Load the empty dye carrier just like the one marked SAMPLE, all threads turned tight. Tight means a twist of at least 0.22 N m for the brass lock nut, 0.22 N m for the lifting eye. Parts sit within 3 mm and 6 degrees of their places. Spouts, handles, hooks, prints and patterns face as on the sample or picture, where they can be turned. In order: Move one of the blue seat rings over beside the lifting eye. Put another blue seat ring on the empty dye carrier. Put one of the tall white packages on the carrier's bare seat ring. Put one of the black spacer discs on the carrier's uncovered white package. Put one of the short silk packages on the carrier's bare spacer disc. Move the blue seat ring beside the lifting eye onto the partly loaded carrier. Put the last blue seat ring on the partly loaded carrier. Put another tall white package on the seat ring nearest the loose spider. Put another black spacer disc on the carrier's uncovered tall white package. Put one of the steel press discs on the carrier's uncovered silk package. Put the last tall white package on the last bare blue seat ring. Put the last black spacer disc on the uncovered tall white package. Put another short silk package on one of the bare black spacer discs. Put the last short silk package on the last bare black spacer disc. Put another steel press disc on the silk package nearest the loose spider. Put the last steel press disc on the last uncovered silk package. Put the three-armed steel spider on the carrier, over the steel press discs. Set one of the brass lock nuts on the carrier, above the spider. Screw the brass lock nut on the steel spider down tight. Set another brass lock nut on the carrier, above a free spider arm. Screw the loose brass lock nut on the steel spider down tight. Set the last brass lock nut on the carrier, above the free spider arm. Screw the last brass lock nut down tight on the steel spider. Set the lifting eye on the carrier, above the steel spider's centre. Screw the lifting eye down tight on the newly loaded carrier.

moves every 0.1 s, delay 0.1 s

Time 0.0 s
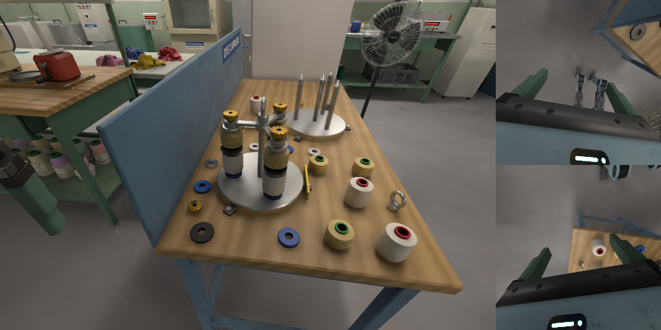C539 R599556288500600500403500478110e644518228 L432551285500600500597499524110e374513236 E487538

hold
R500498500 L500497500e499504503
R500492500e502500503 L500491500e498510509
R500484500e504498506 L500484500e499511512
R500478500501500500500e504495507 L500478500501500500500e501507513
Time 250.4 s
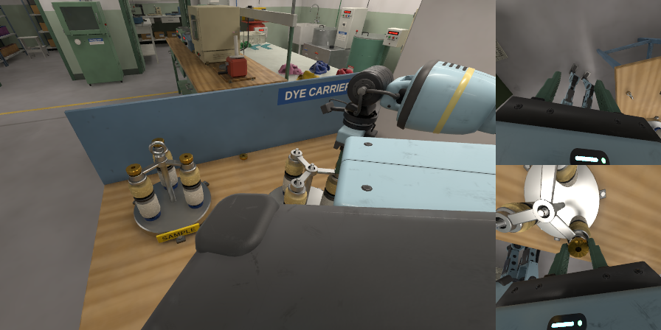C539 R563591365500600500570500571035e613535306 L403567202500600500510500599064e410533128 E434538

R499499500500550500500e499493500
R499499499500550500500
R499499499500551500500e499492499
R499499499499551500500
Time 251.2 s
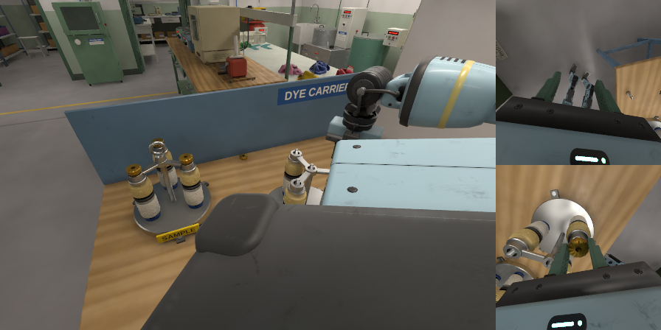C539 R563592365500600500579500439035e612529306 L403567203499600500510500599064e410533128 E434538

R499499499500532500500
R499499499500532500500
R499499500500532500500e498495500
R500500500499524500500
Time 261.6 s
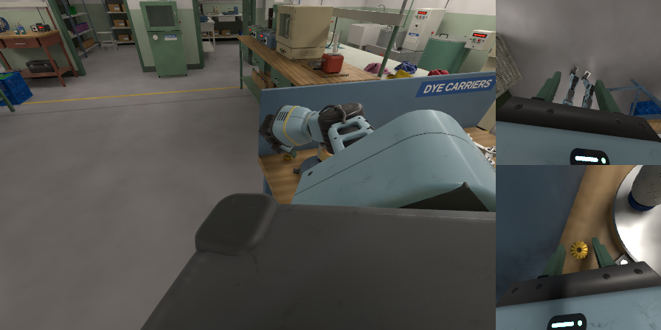C539 R546636447546579541567500426050e554561362 L403567203499600500510500599064e410533129 E434538

R500507500
hold
hold
R500499500500500500460
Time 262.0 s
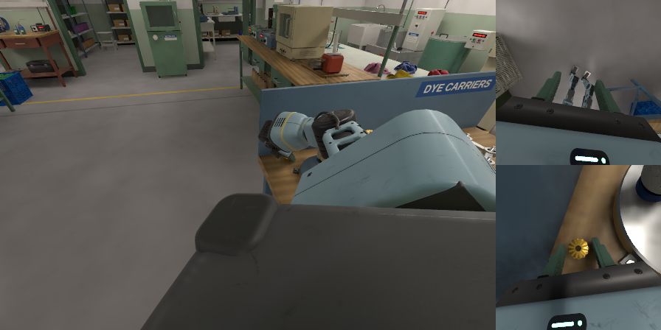C539 R546640447546579542567500426050e552564362 L403567203499600500510500599064e410533129 E434538

R500500500500500500460
R500500500500500500460
R500500500500500500465
hold
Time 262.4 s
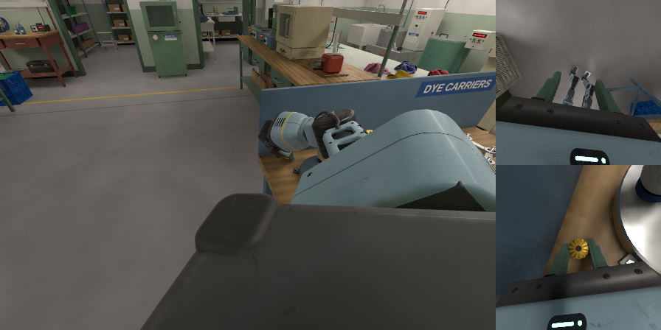C539 R546640447546579542567500426035e552564362 L403567203499600500510500599064e410533129 E434538

hold
R500491498
R499480495
R499467489500498500500
R497459483500495500500
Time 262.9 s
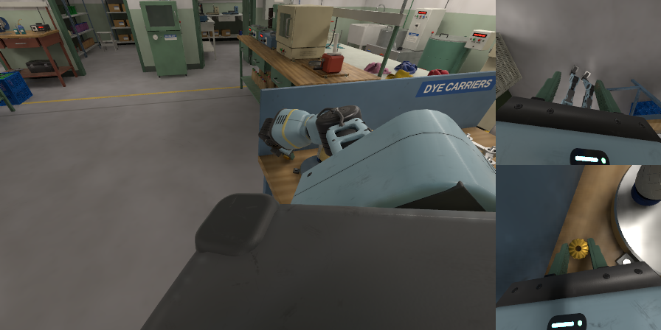C539 R546636446545579542568500426035e554560362 L403567203499600500510500599064e410533128 E434538

R497453479500493500500
R496452477499491500500
R495452476499491499500e529466486
R495453475500491500500
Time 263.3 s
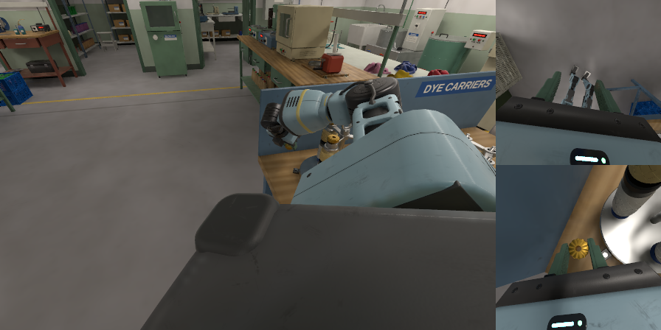C539 R544615436540579547576500435035e570540357 L403567203499600500510500599064e410533129 E434538

R495453475500491500500
R495452475499490500500
R494452475499490500500
R495453475500491500500
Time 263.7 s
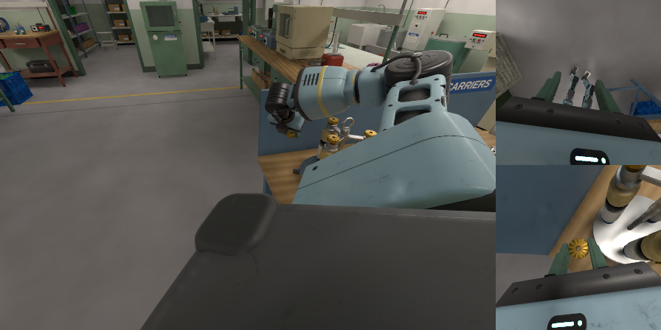C539 R541598427535578551583500444035e578531351 L403567203499600500510500599064e410533129 E434538

R495453474500491500500e520481479
R494454474500490500500e518484479
R495457475500492500500e515486481
R496462477500494500500
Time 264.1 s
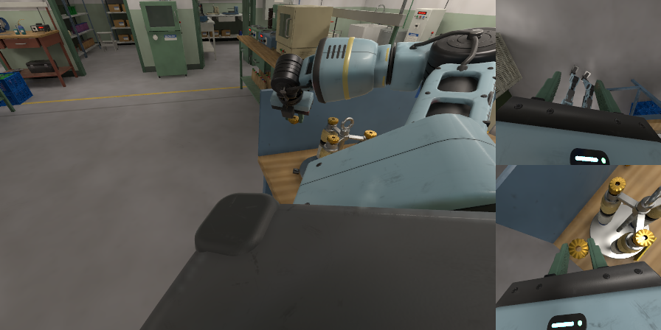C539 R539578416527578556590500457035e587522342 L403567203499600500510500599064e410533129 E434538

R496473483
R498487489
R499496495
hold
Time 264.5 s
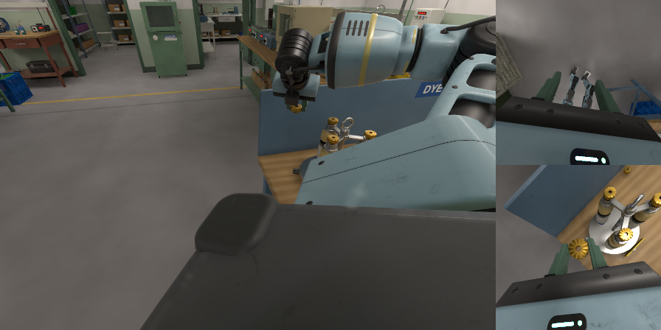C539 R538566408524578557592500461035e590518337 L403567203499600500510500599064e410533129 E434538

hold
hold
B498498500
B495496500
R501500500 B492494500
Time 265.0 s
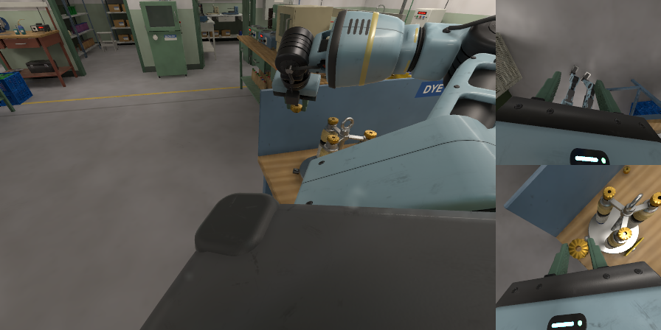C539 R538566408524578557592500461035e591518337 L403567203500600500510500599064e410533129 E434538

B489491499
B485488499
B482485499
B479483500
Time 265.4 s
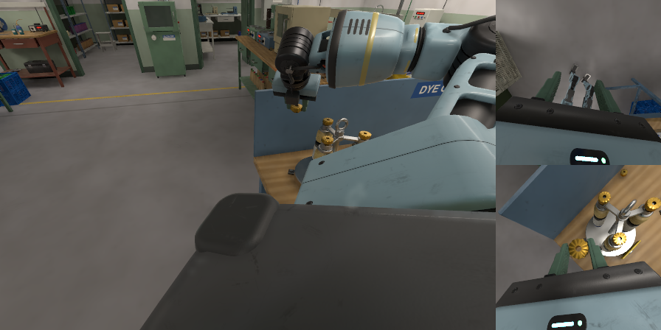C539 R538566408524578557592500461035e591518337 L403567203500600500510500599064e410533129 E434538

B477480499
B474478499
B471476499
B468474499
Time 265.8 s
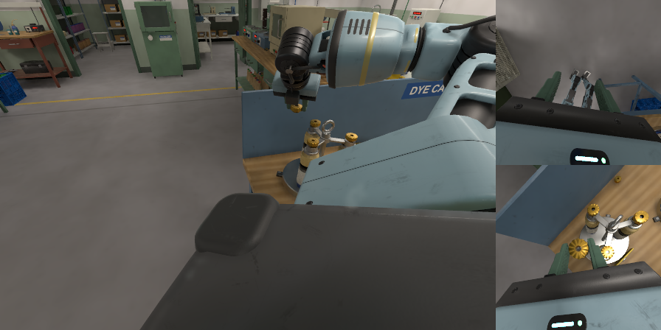C539 R538566408524578557592500461035e591518337 L403567203500600500510500599064e410533129 E434538

B466472498
B463470498
B461468499
B459466499
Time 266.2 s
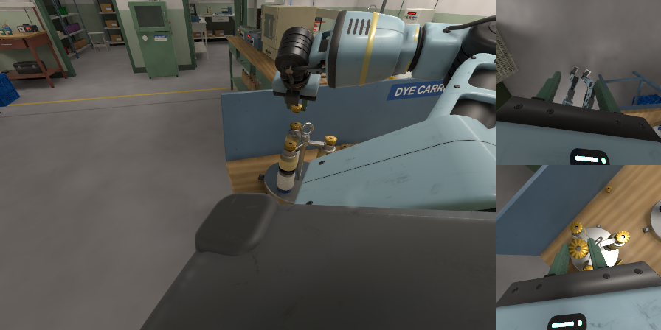C539 R538566408524578557592500461035e590518337 L403567203500600500510500599064e410533129 E434538

B458465498
B456464498
B455463498
B454462498
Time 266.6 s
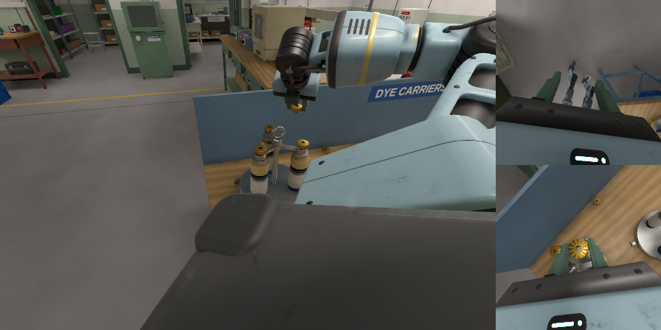C539 R538566408524579557592500461035e590518337 L403567203499600500510500599064e410533129 E434538

B453461498
B452460499
B451459499
B451459498
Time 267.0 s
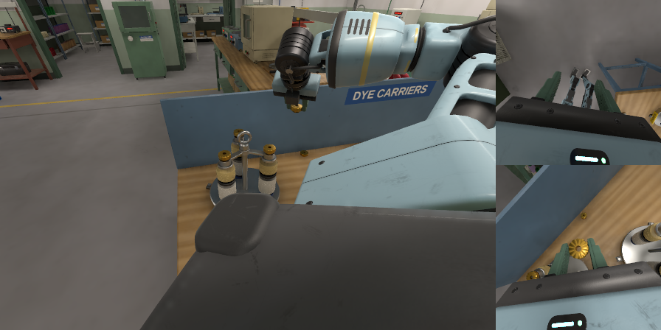C539 R538566408524579557592500461035e590518337 L403567203499600500510500599064e410533129 E434538

B451460498
B451460498
B451460498
B452461498
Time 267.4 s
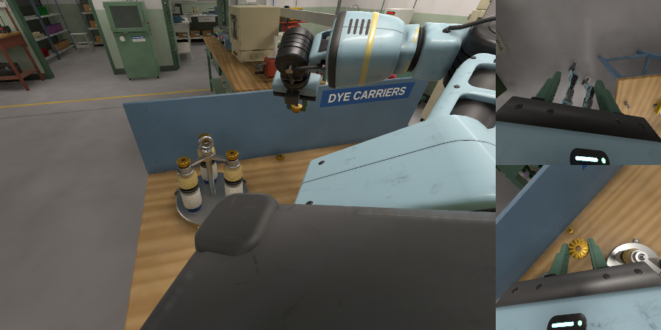C539 R538566408524579557592500461035e590518337 L403567203499600500510500599064e410533129 E434538

B453462498
B454462498
B456463498
B457464498
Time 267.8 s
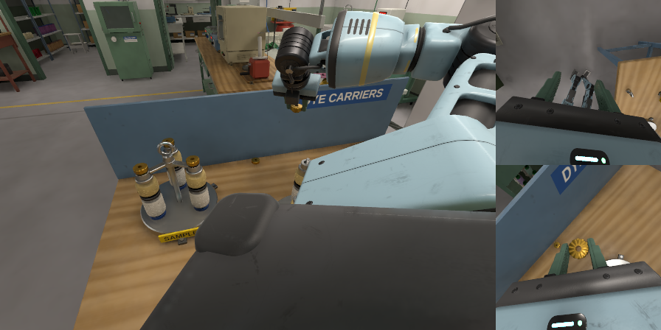C539 R538566408524579557592500461035e593518338 L403567203499600500510500599064e413533130 E434538

B459466499
B461468499
B463469499
B465471498
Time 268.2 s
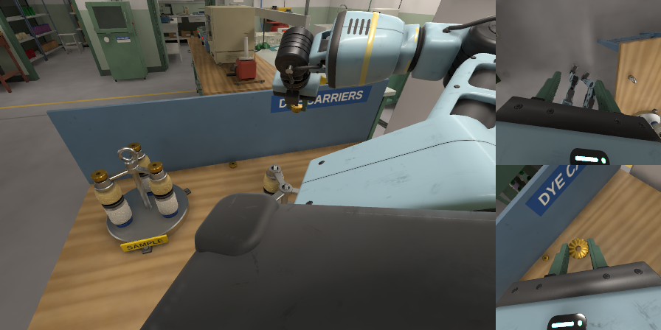C539 R537566408524579557592500461035e590518337 L403567203499600500510500599064e410533128 E434538

B467473498
B469475499
B472477499
B475480499
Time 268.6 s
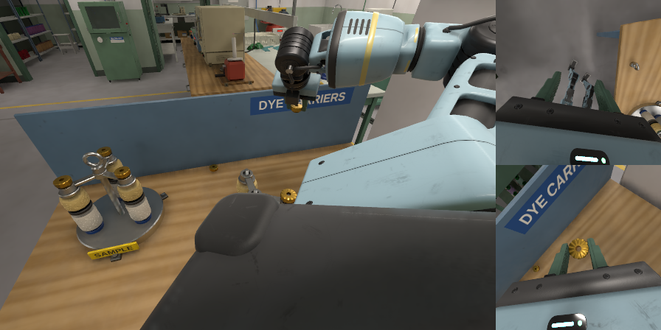C539 R537566408524579557592500461035e590518337 L403567203499600500510500599064e410533128 E434538

B478482499
B481484500
B485487500
B488490499
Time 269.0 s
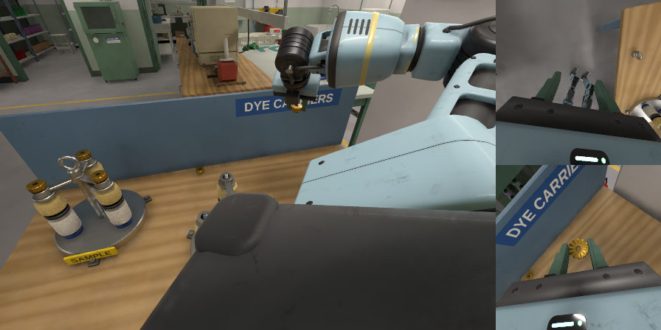C539 R537566408524579557592500461035e591518337 L403567203499600500510500599064e410533129 E434538

B491492499
B494495500
hold
hold
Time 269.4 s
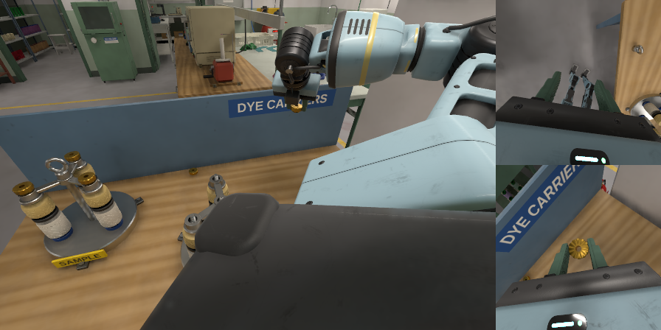C539 R537566408524579557592500461035e590518337 L403567203499600500510500599064e410533129 E434538

hold
R492500493
R485500487500498500500
R479500484500492500500
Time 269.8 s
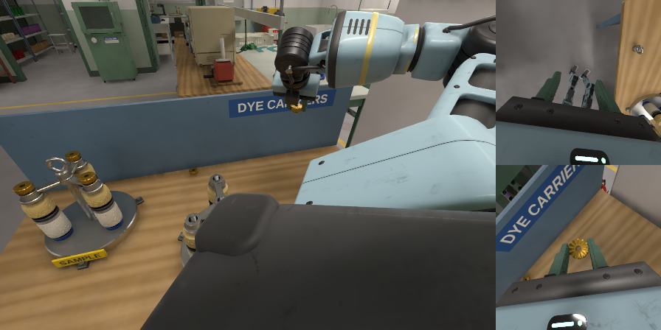C539 R536566407524578557592500461035e590518337 L403567203499600500510500599064e410533129 E434538

R476499484500486500500
R478499485500483500500
R482499488500482500500
R484499490500481500500
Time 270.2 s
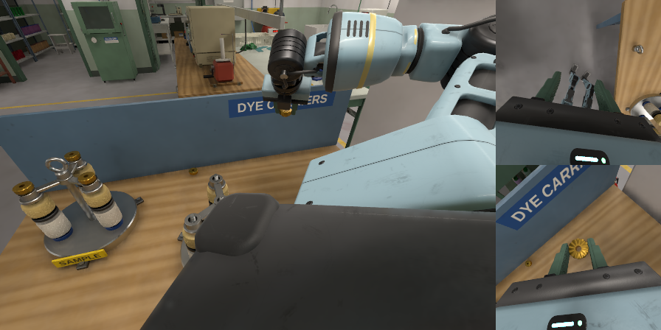C539 R527566400514578561598500478035e590518337 L403567203499600500510500599064e410533129 E434538

R485499490500480500500
R486499490500480500500
R485498490500481500500
R485498490500481500500
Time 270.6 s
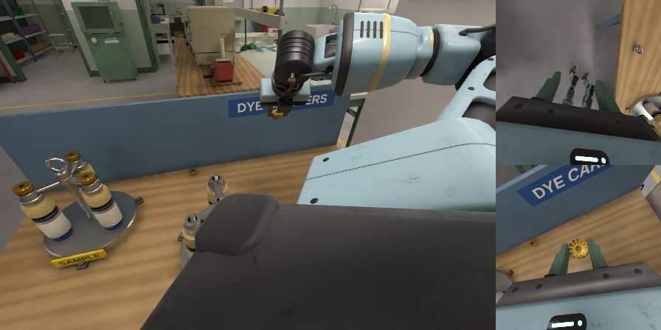C539 R520566396496578562600499507035e594518333 L403567203499600500510500599064e410533129 E434538

R485499490499481500500
R486498490500481500500e508508495
R486498489500481501500
R485498489500480501500
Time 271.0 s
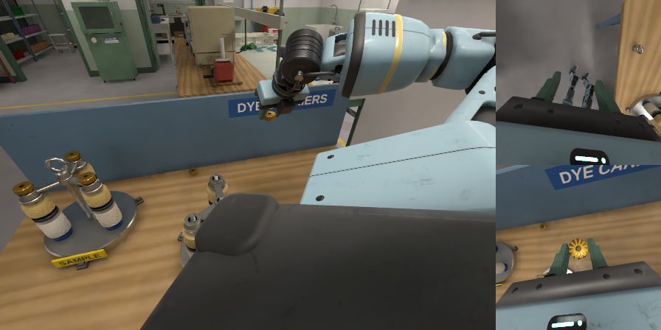C539 R514565392479579558594499535035e597520331 L403567203499600500510500599064e410533129 E434538

R485498489500480500500
R486497489500481500500
R486497489500481500500
R487497488500481500500
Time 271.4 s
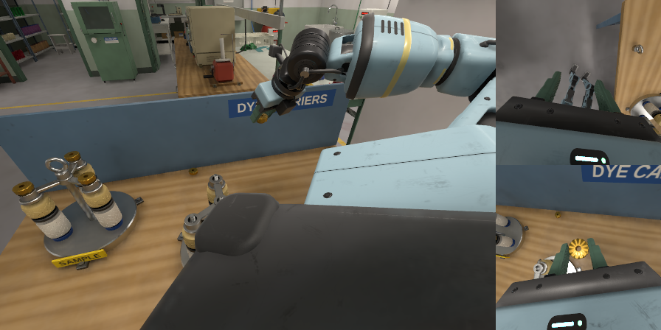C539 R508564387463578550580500560035e599523329 L403567203499600500510500599064e410533129 E434538

R486497488500481500500
R486496488500481500500
R487496489500480500500
R487496488500480500500
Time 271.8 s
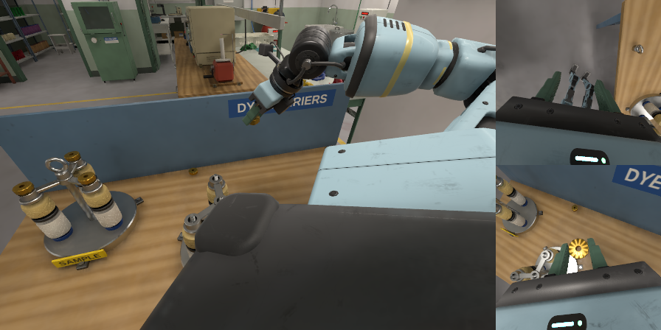C539 R501563381449579535557500582035e599527331 L403567203499600500510500599064e410533129 E434538

R487496488500481500500e496513510
R488495488500481500500
R488495488500481500500
R488496488500481500500
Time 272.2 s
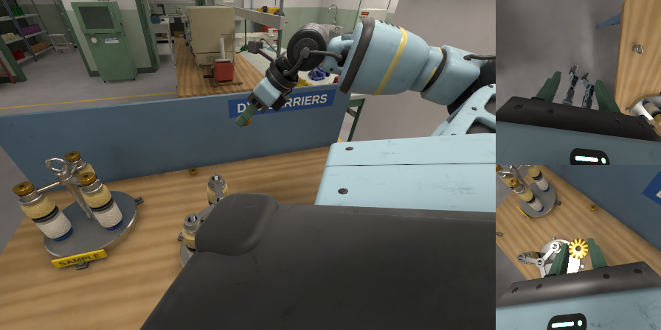C539 R496561377442579521534500594035e597531334 L403567203499600500510500599064e410533129 E434538

R488495488500481500500
R489495488500480500500
R489495488500481500500
R489495488500481500500
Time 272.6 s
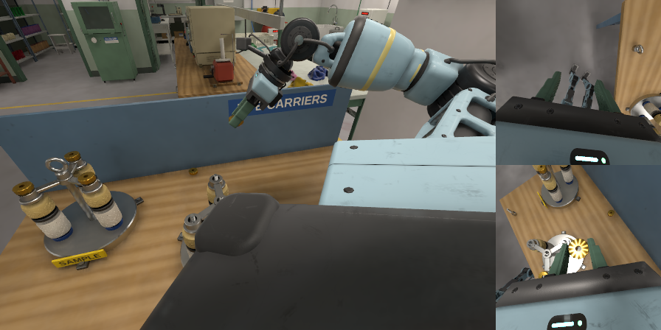C539 R491559372439579504506500600035e593534340 L403567203499600500510500599064e410533129 E434538

R489495488500481500500
R490495488500481500500
R490495488500481500500
R490496488500481500500
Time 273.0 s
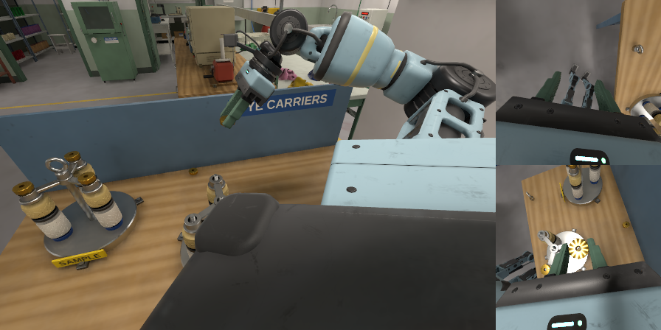C539 R486557367440579486477500597035e587536346 L403567203499600500510500599064e410533129 E434538

R489498488500481500500
R489500488500481500500
R490503489500480500500
R492507490500481500500
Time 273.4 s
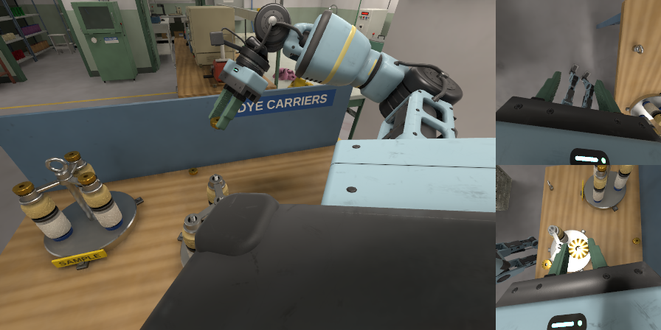C539 R482557361446579470451500587035e579539352 L403567203499600500510500599064e410533129 E434538

R494510491500481500500
R496512493500481500500
R498513494500481500500
R499514495500481500500
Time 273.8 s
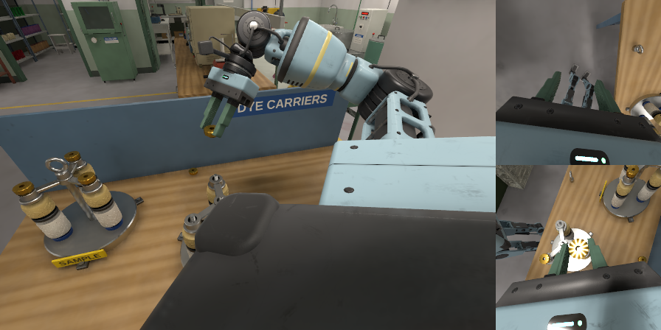C539 R479560358457579456428500569035e571541357 L403567203499600500510500599064e410533129 E434538

R500515496500481500500
R501516497500481499500
R501518498500481499500
R501524498500483500500
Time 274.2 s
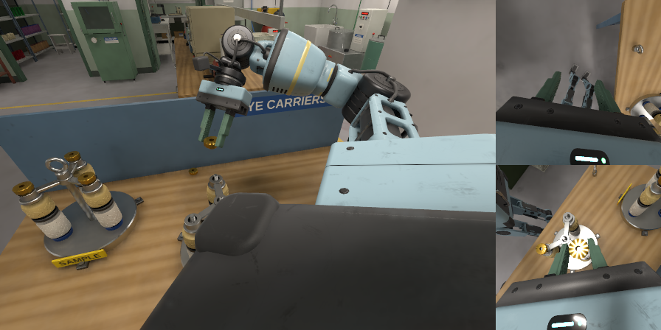C539 R479568356474579444409500542035e562545361 L403567203499600500510500599064e410533129 E434538

R501530498500486500500
R501529499500491500500
R500523500
R500513500
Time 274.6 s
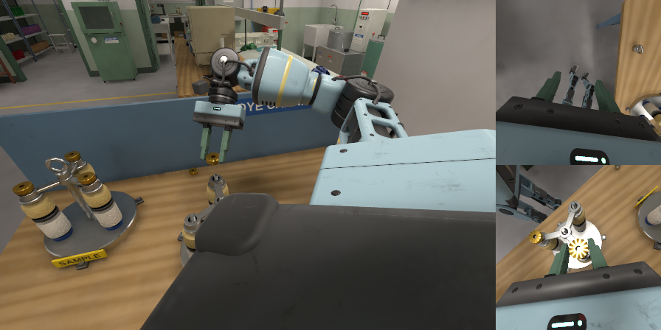C539 R479578355484579441403500526035e559547362 L403567203499600500510500599064e410533129 E434538

hold
hold
hold
hold
R499505502
